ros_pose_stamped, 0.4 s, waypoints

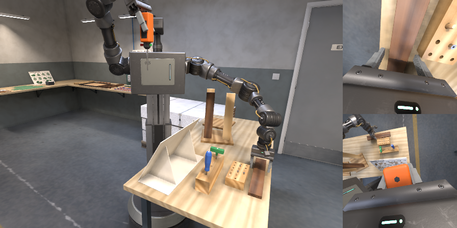R 541 -37 733, 20 38 -90, 88 -47 0, 42. L 496 557 40, 0 0 -100, -54 -84 1, 78. Base. Camera 1366 -4 636, -95 7 -30, 7 100 1
right_pose: {position: {x: 0.5406, y: -0.0373, z: 0.7332}, orientation: {x: -0.837, y: -0.500, z: -0.190, w: 0.113}}
right_gripper: {position: 0.0418}
left_pose: {position: {x: 0.4962, y: 0.5565, z: 0.0399}, orientation: {x: 0.959, y: -0.284, z: -0.002, w: 0.003}}
left_gripper: {position: 0.0778}
base: {forward: 0.0000, left: 0.0000, turn_left: 0.000}

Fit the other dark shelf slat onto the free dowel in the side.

right_pose: {position: {x: 0.5400, y: -0.0377, z: 0.7341}, orientation: {x: -0.838, y: -0.500, z: -0.188, w: 0.114}}
right_gripper: {position: 0.0318}
left_pose: {position: {x: 0.4964, y: 0.5568, z: 0.0167}, orientation: {x: 0.959, y: -0.284, z: 0.000, w: 0.001}}
base: {forward: 0.0000, left: 0.0000, turn_left: 0.001}
